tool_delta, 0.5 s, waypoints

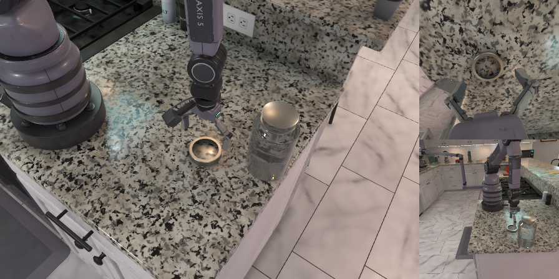R 8 558 462, 0 100 0, -84 0 54, 92. Camera 612, 2 77 63, 100 -3 0

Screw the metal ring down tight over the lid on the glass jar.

R501498541
